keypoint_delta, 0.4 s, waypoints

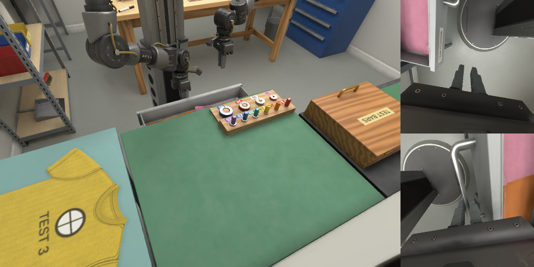R -64 676 780, 8 98 -16, 42 -17 -89, 12. L 120 574 933, 3 100 -6, -41 6 91, 17. Base. Camera 1406, 2 76 65, 100 -2 0

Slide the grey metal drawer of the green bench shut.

R521504454515495470510490479 L500500500 B500500500
